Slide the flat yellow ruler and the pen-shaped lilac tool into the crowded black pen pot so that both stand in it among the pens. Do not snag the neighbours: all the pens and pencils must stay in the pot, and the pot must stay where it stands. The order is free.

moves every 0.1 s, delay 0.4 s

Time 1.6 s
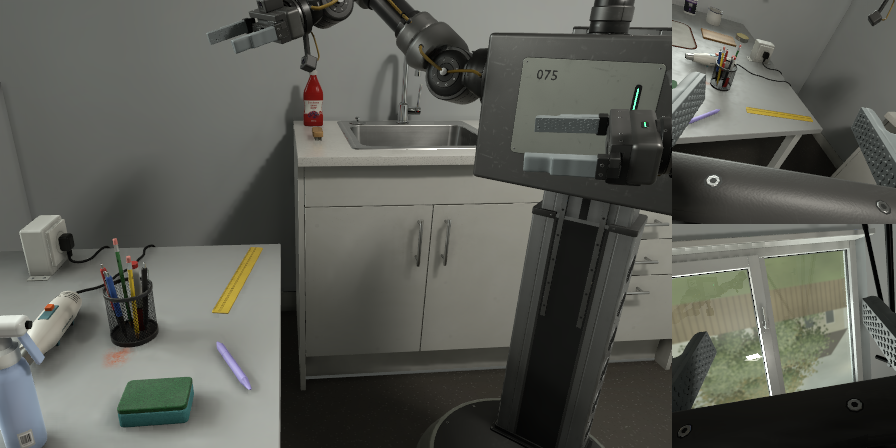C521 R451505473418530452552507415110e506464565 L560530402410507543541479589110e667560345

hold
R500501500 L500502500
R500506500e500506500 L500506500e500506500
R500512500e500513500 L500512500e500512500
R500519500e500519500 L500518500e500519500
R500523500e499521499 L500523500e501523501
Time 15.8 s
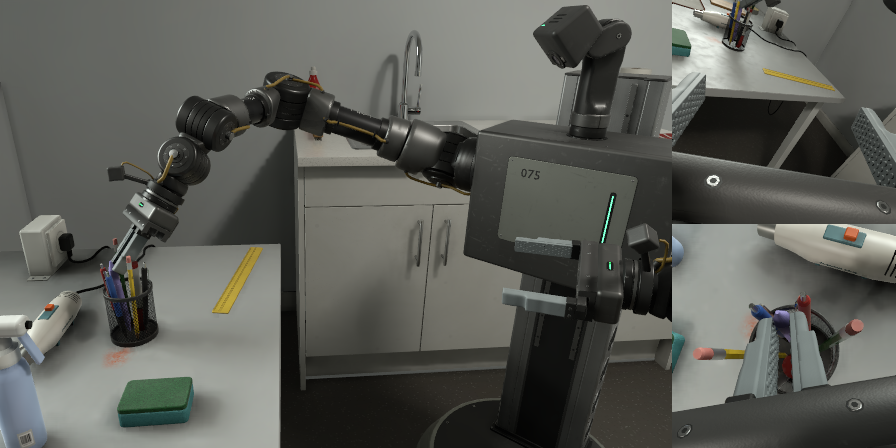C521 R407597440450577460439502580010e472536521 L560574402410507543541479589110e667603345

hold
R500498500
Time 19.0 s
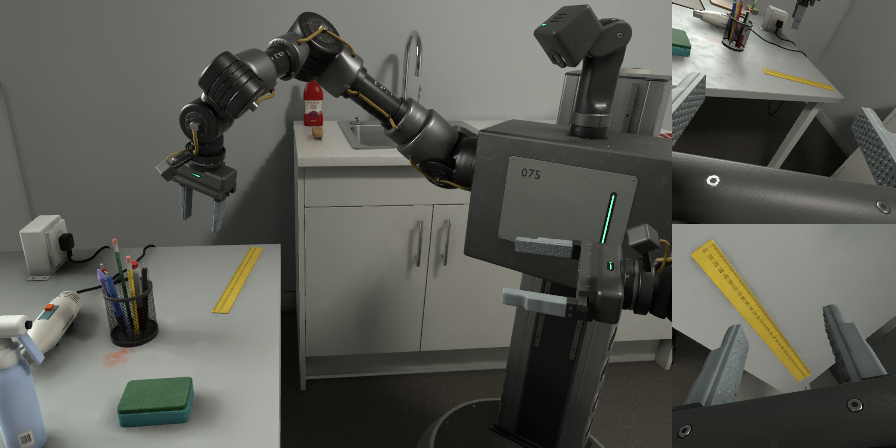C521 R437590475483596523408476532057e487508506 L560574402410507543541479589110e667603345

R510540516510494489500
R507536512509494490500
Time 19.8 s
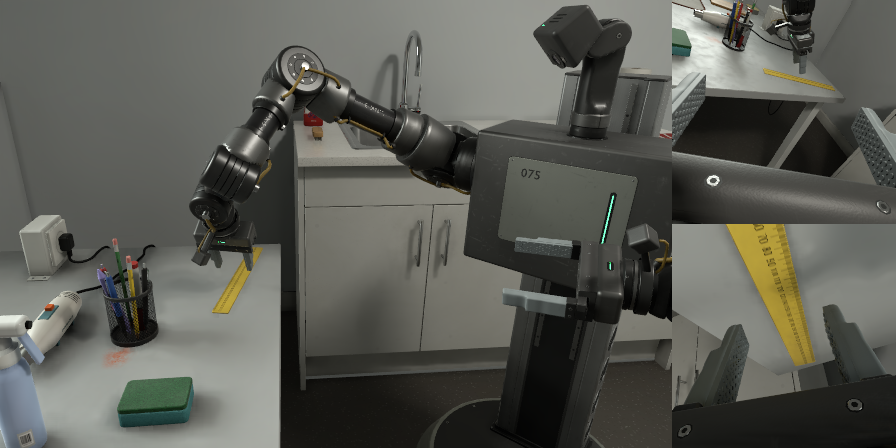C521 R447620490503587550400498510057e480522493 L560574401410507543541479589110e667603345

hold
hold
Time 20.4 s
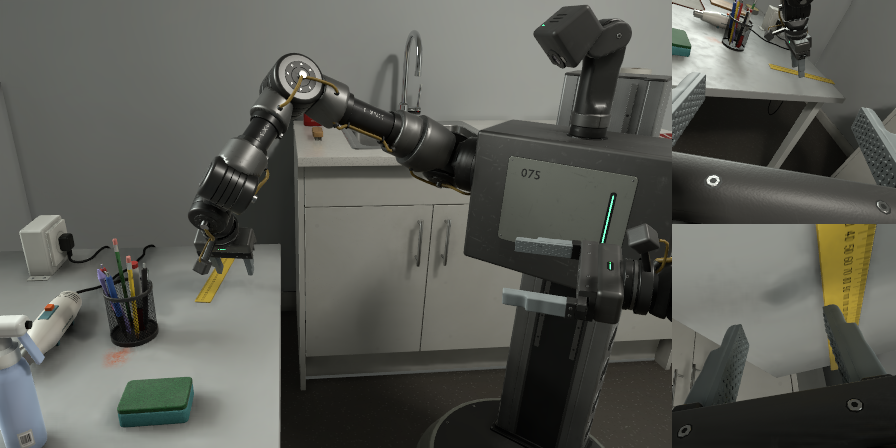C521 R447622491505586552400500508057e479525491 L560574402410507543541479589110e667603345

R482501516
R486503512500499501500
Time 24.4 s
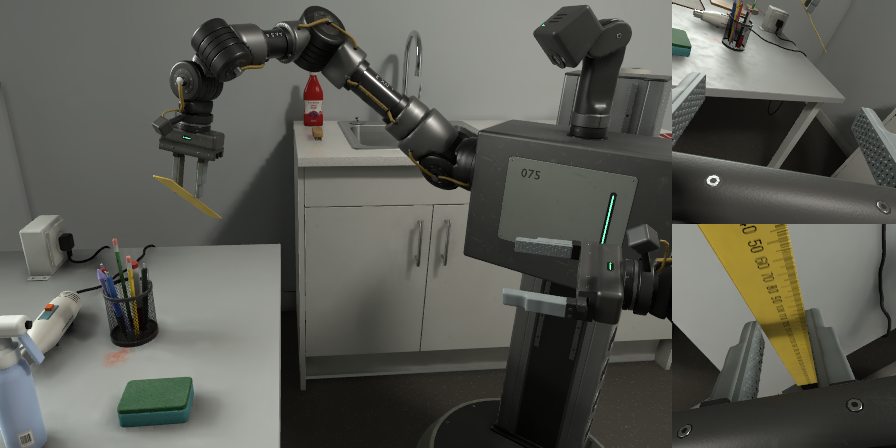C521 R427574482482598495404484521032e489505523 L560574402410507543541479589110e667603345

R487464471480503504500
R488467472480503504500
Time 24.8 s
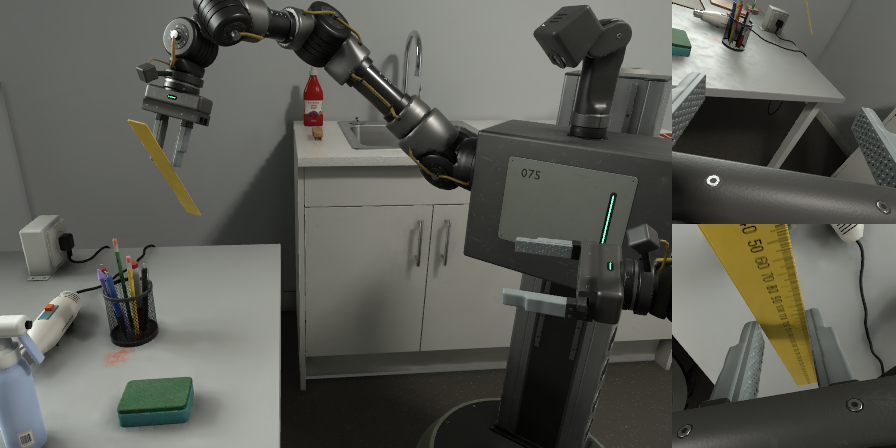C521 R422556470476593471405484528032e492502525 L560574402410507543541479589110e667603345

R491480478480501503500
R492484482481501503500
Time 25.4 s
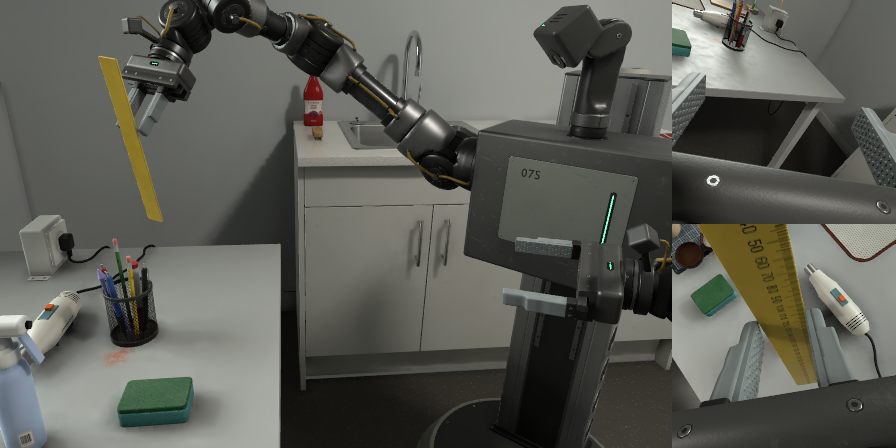C521 R415539454468572438408491537032e488508531 L560574402410507543541479589110e667603345

R500501498493500501500
hold
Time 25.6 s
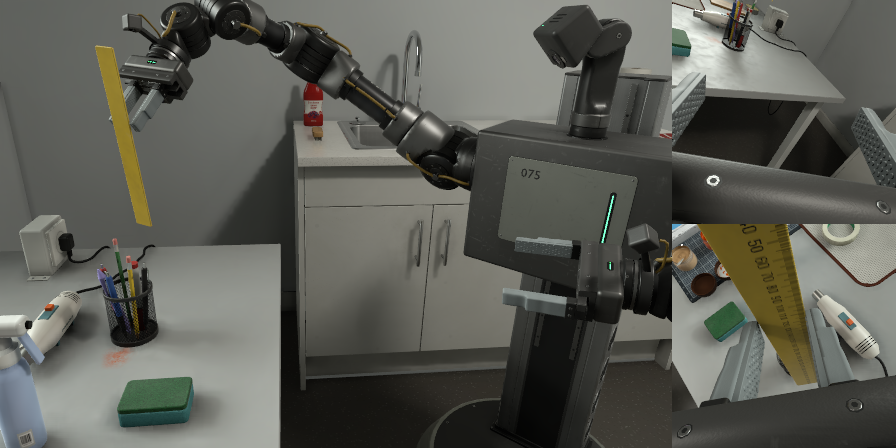C521 R414537451467563430408495539032e486512536 L560574402410507543541479589110e667603345

hold
R501499500
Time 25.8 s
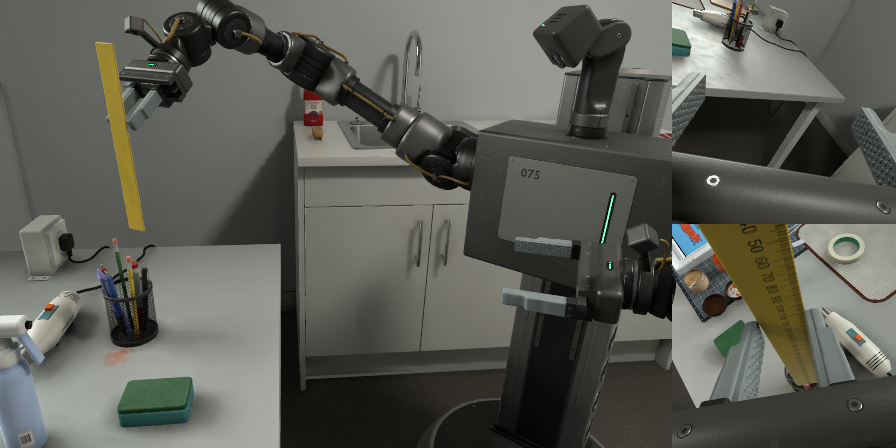C521 R414536450466555424408499540032e485517541 L560574402410507543541479589110e667603345

R501501500
R501511501
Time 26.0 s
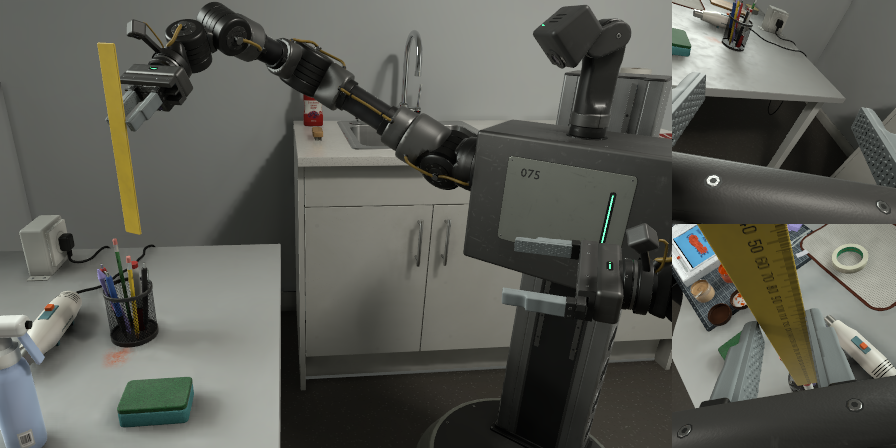C521 R413537450466552422408500540032e484521544 L560574402410507543541479589110e667603345

R500522501499499499500
R500528501
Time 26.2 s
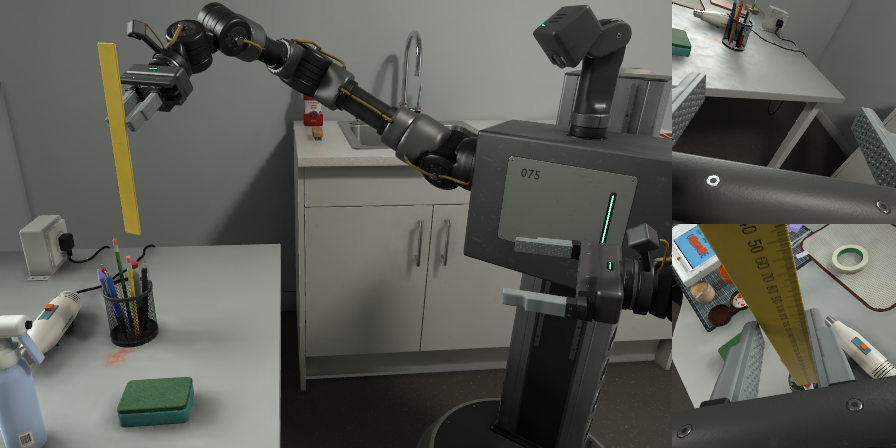C521 R414537450466552422408500540032e483521544 L560574402410507543541479589110e667603345

R499529500
R500526499
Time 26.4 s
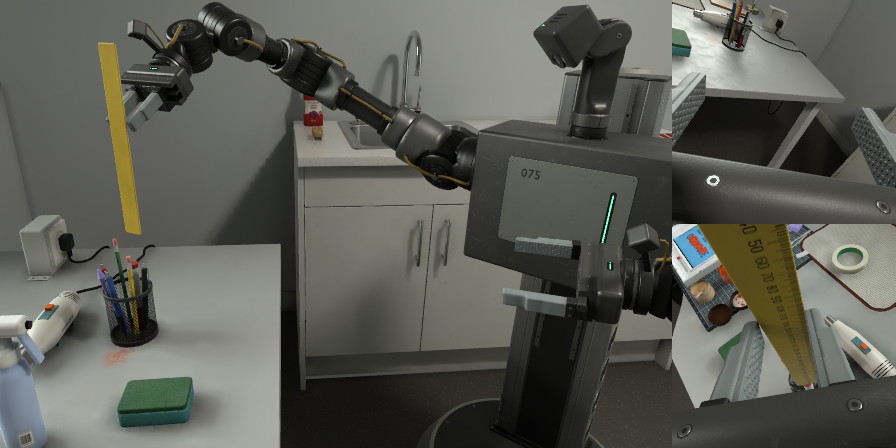C521 R414537450466552422408499540032e484521544 L560574402410507543541479589110e667603345

R500524498
R500522498
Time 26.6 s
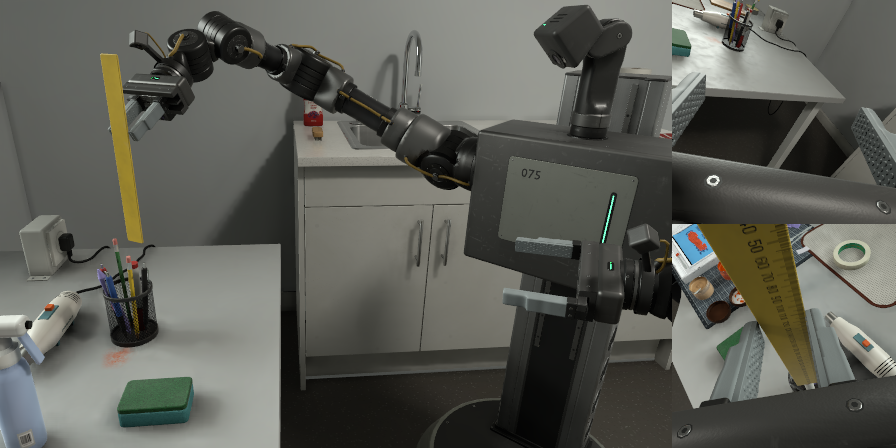C521 R414542450467552421408500539032e483524545 L560574402410507543541479589110e667603345

R500521499
R500520500
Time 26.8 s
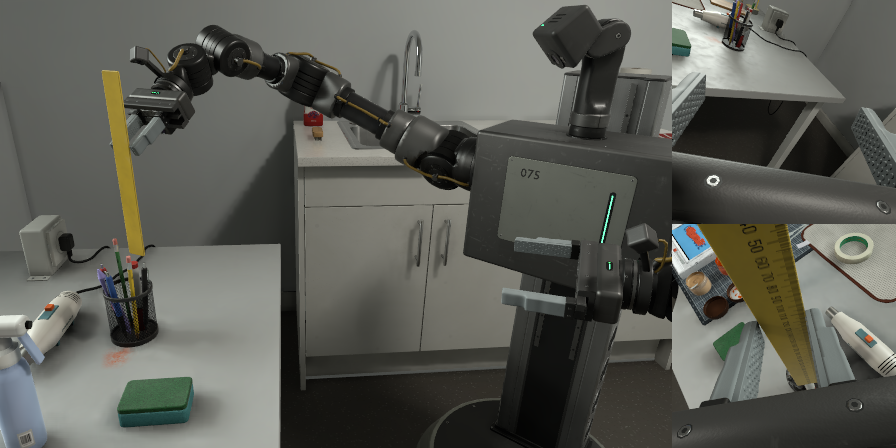C521 R413548450467552421408501539032e482527547 L560574402410507543541479589110e667603345

R500520500
R500519501
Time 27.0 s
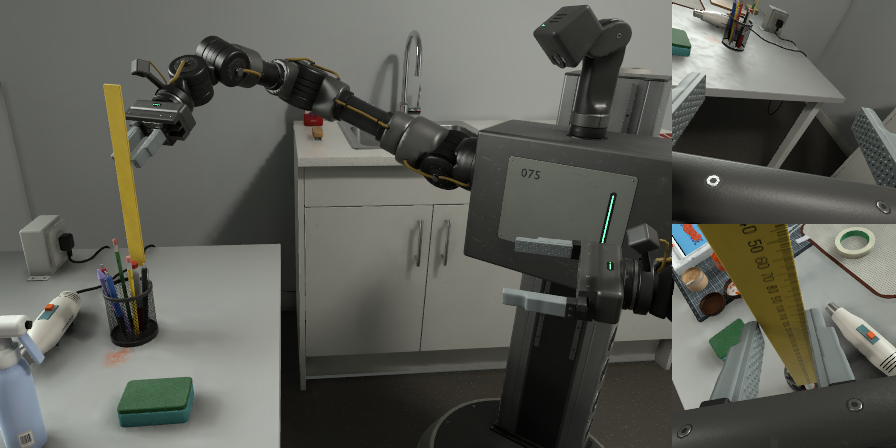C521 R414552449467552421408501539032e481530548 L560574402410507543541479589110e667603345

R500519501
R501520501
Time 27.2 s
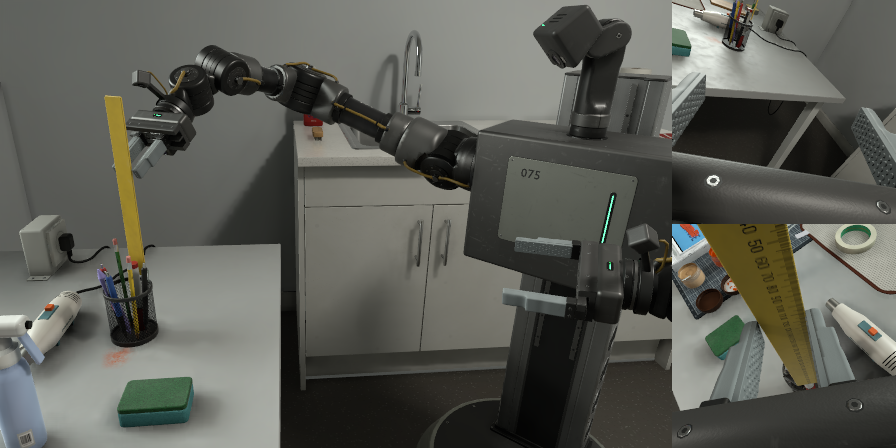C521 R413557449467552421408501539032e480532549 L560574402410507543541479589110e667603345

R501519501
R501519501
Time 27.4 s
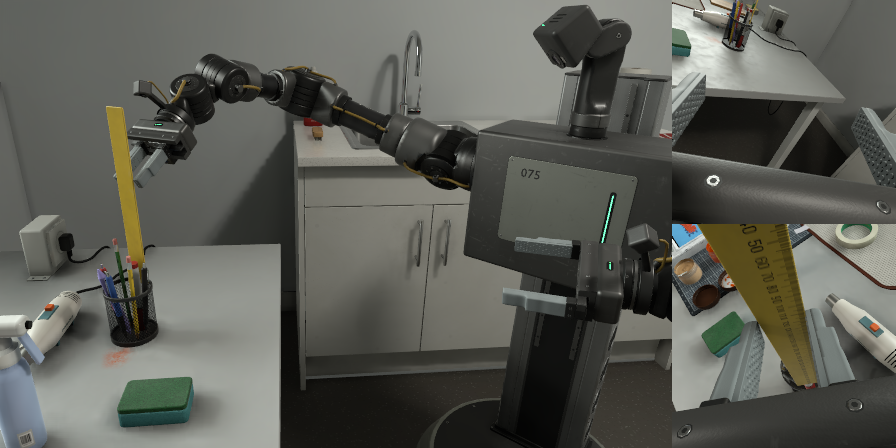C521 R413561449467552421408501539032e480534550 L560574402410507543541479589110e667603345

R501519501
R501519501499500500500
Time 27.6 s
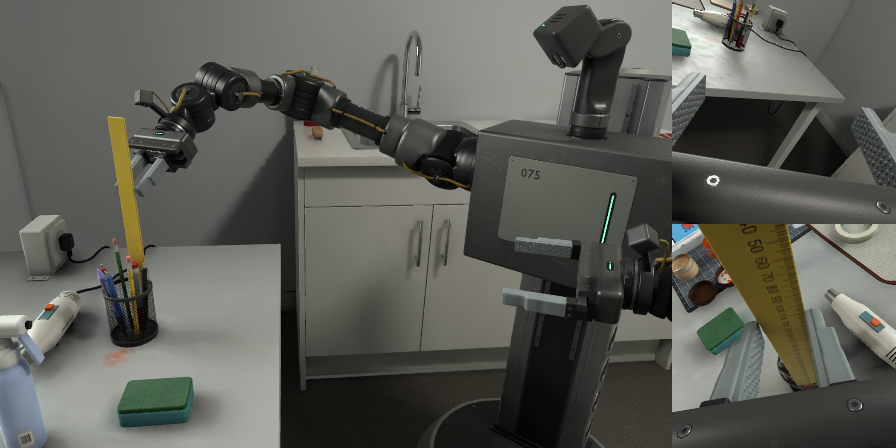C521 R413565449467552421408501539032e479536550 L560574402410507543541479589110e667603345

R501518502498500501500
R501516502498500501500
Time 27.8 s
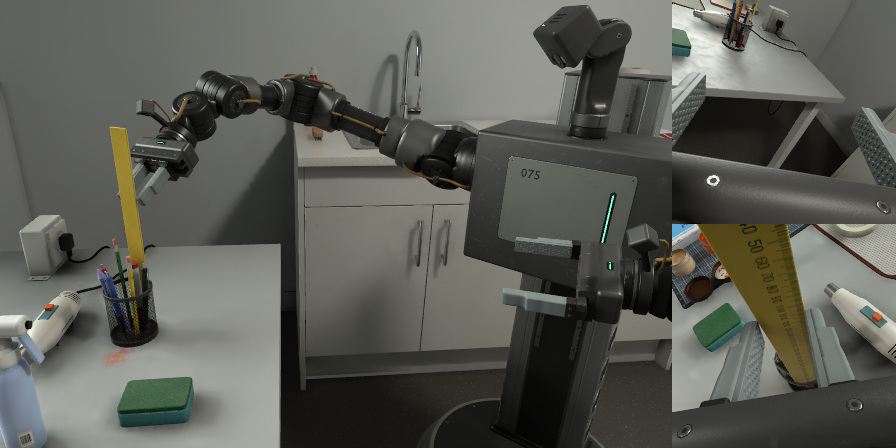C521 R413569450467552421408501539032e479538551 L560574402410507543541479589110e667603345

R501515503498500501500
R501512502
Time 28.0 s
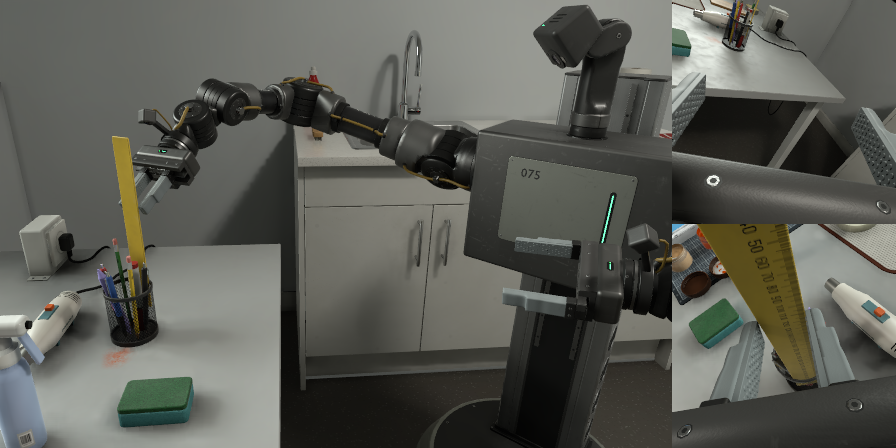C521 R414573450467552421408501539032e479540552 L560574402410507543541479589110e667603345

R501509501499500500500
R501506501
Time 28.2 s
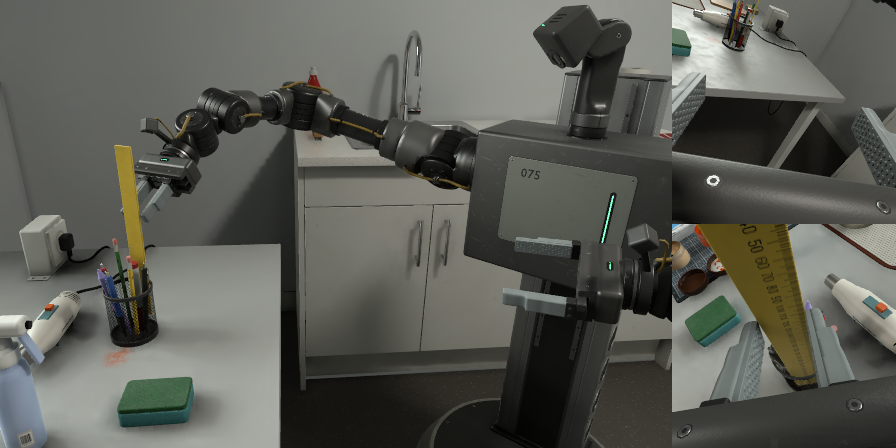C521 R414577450467550420408501539032e479543553 L560574402410507543541479589110e667603345

hold
R500501500
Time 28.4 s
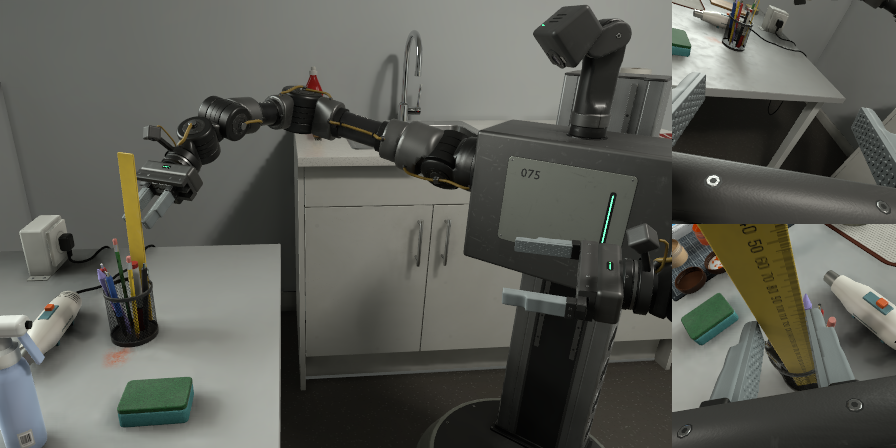C521 R414580450466549420408500539032e479545554 L560574402410507543541479589110e667603345

hold
hold
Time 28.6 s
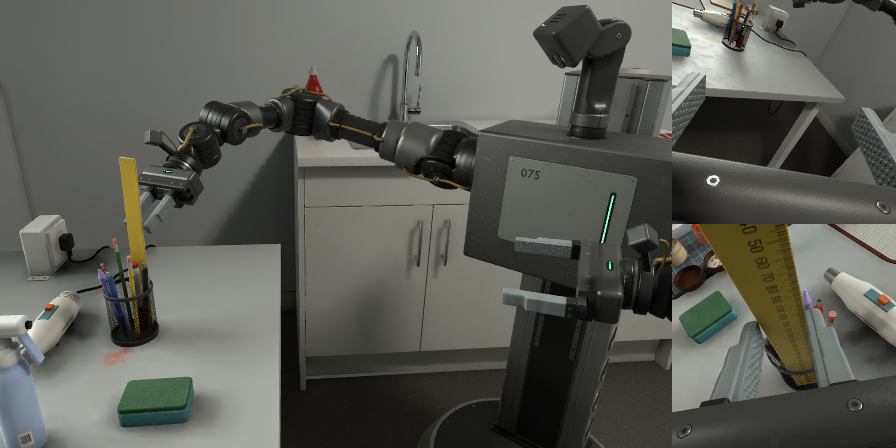C521 R414582451466549419408501539032e479547555 L560574402410507543541479589110e667603345

hold
R500499500499500501521
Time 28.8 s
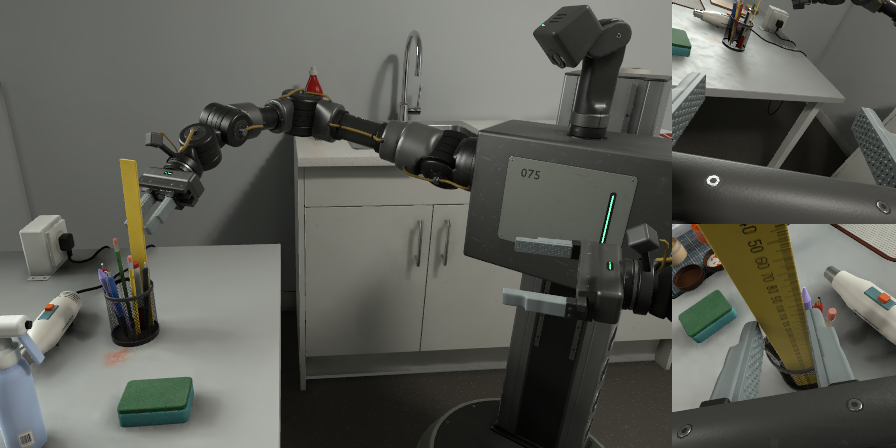C521 R414582451466548419408501539032e479547555 L560574402410507543541479589110e667603345

hold
R501500500500500500500
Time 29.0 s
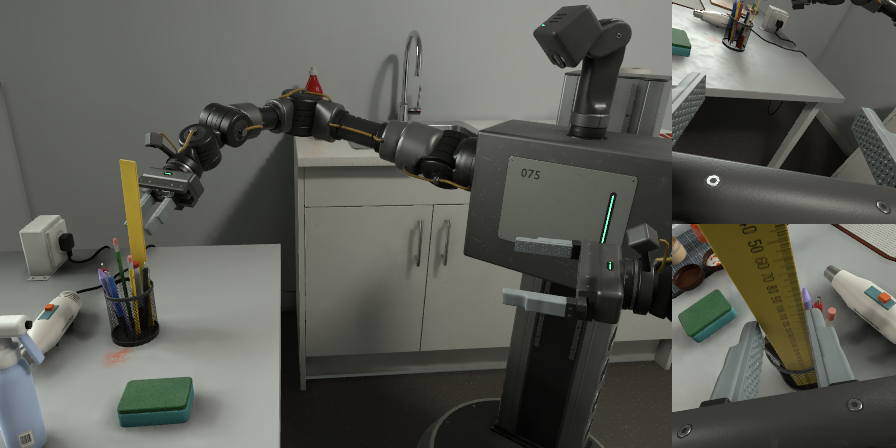C521 R414582451466549419408501539032e479547555 L560574402410507543541479589110e667603345

hold
hold
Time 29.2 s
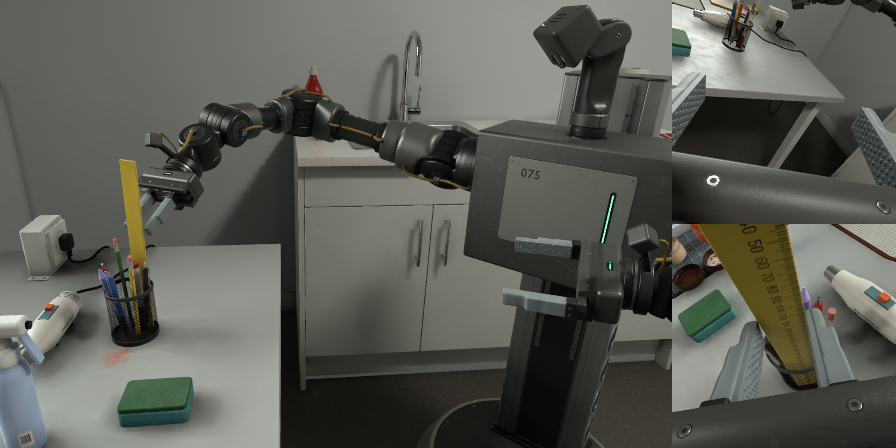C521 R414582451466549419408501539032e479547555 L560574402410507543541479589110e667603345

hold
R502499505
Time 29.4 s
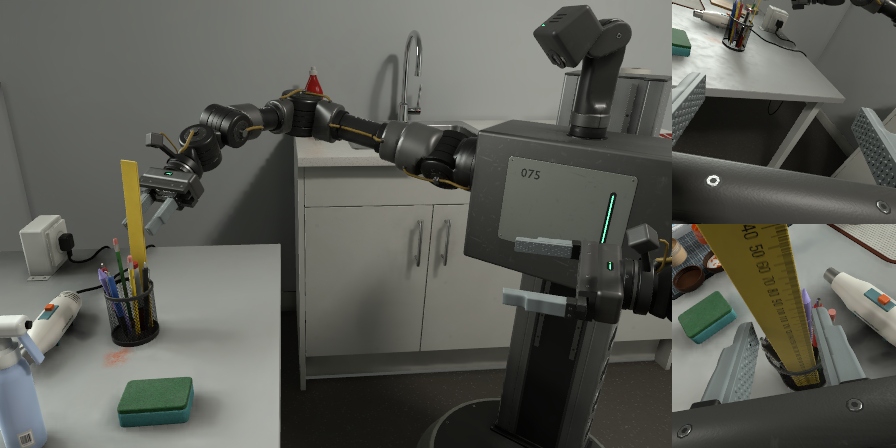C521 R414582451466548419408500539048e479548555 L560574402410507543541479589110e667603345

R505496513
R509492522
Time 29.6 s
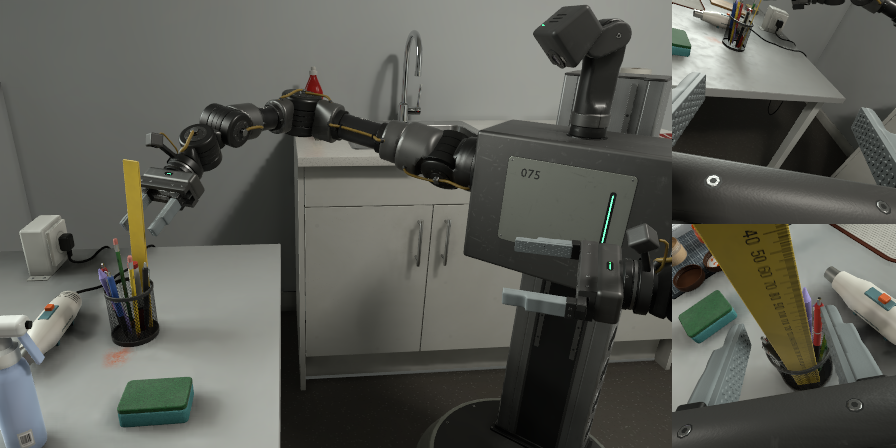C521 R414582451466548419408501539053e479547555 L560574402410507543541479589110e667603345

R513488528
R514486532500500500513
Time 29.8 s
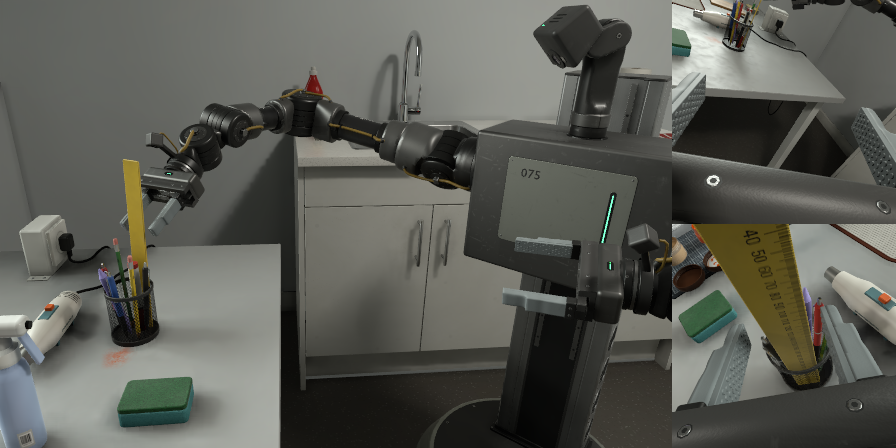C521 R414582451466548419408501539053e479547555 L560574402410507543541479589110e667603345

R515485533
R515485532500500500522
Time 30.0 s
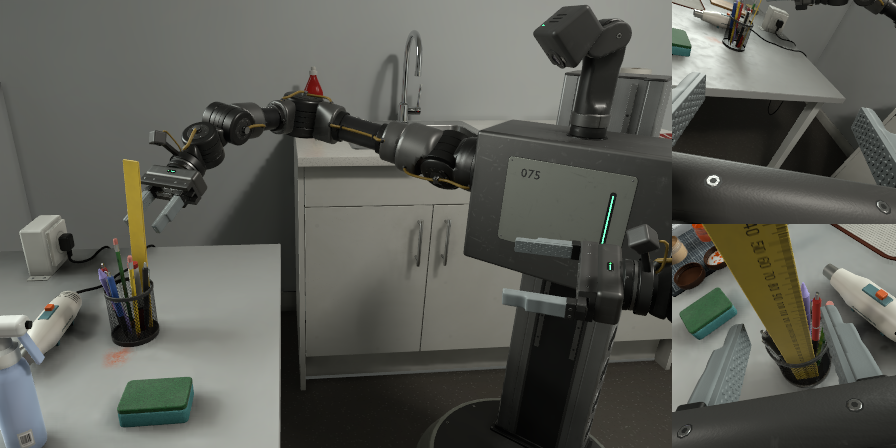C521 R415581454466548419408501539053e480549558 L560574401410507543541479589110e667603345

R513486529
R509490521
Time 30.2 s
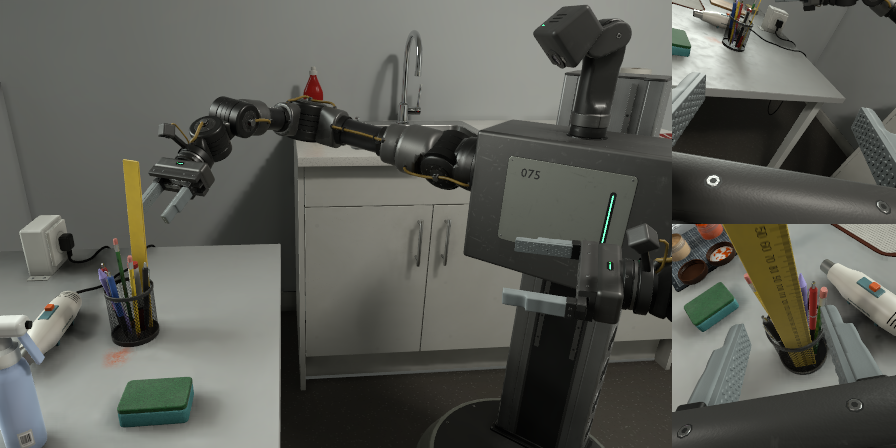C521 R417579459466548419408501539053e482553563 L560574402410507543541479589110e667603345

R504495510
R502499503
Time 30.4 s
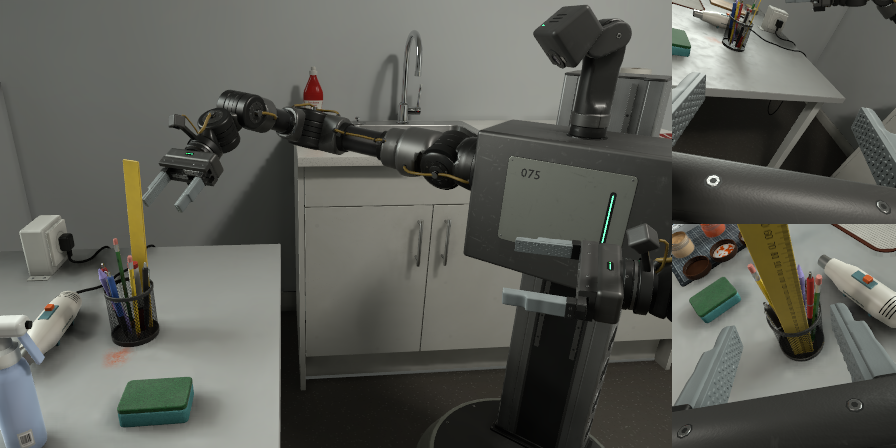C521 R421576467466548419408500539073e484559567 L560574402410507543541479589110e667603345

hold
R500500500
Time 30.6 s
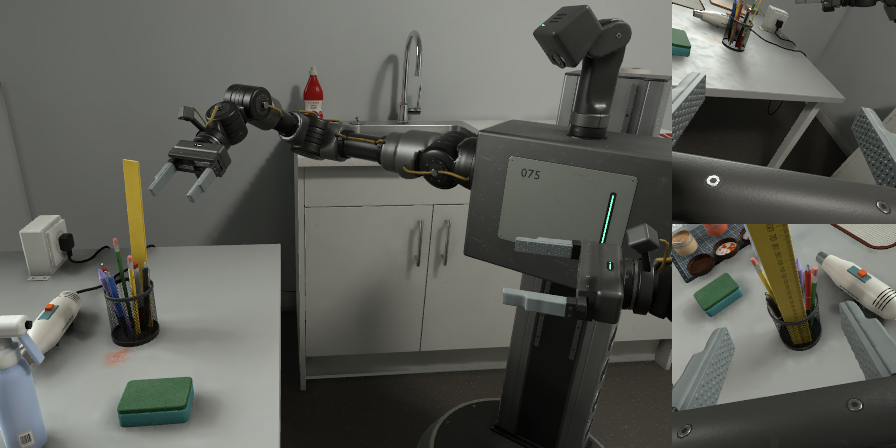C521 R424573473465547419408500540079e485566569 L560574402410507543541479589110e667603345

hold
hold
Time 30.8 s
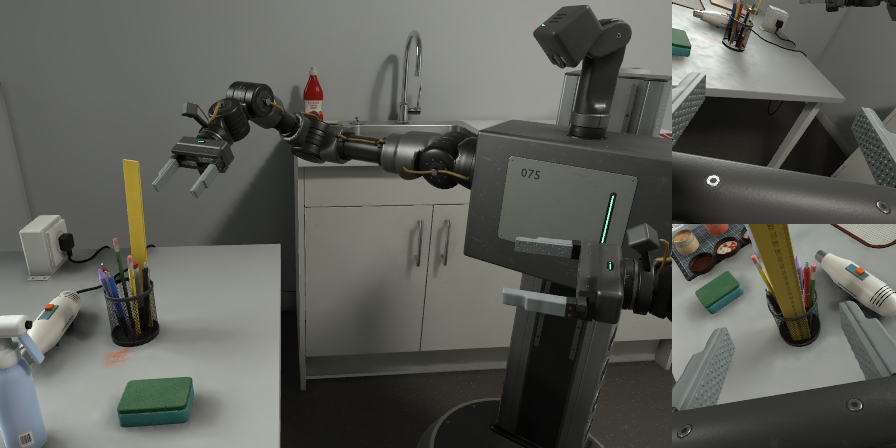C521 R424572474465548419408500539079e486567570 L560574402410507543541479589110e667603345

hold
hold
